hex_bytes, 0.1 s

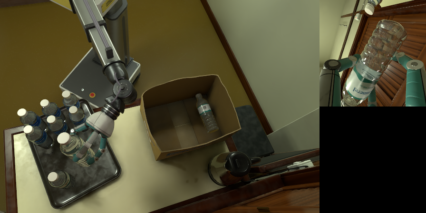R -187 725 147, -55 20 -81, 81 -12 -58, 76, tips 0 -40 146, 43 27 147, -43 22 147. Camera 1090, 9 91 40, 100 -9 0

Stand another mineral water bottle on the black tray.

7DC7AD87C7EA7F878E90C800800800800800800800800800
